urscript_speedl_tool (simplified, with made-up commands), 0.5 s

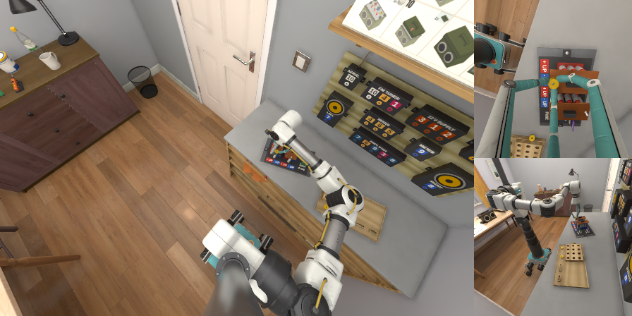R 221 955 457, 0 100 0, 74 0 67, 17, tips 0 -14 199, 16 5 199, -10 9 198. Base. Camera 1045, 0 92 40, 100 0 0

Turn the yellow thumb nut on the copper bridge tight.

speedl(in_tool([0.000, 0.000, 0.000, 0.00, 0.00, 0.00]), a=5)
rq_move(225)
set_thumb([0.000, -0.042, 0.015])
set_index([0.064, 0.013, 0.024])
set_middle([-0.036, 0.046, 0.020])
set_base([0.000, 0.000, 0.000])
